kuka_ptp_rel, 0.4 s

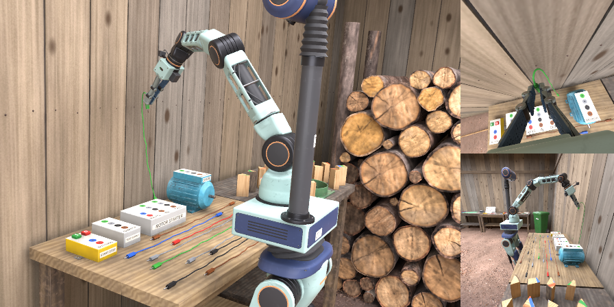R joints -1 35 -43 63 46 61 -42, 714 -211 483, 58 0 -81, 0 -100 0, 13. Torso joints 427. Base. Camera -495 1254 646, 48 -86 -19, -86 -50 6

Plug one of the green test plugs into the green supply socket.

PTP_REL {A1 12.57, A2 2.98, A3 0.87, A4 -16.30, A5 -0.81, A6 16.68, A7 0.26}
GRIP(6.9)
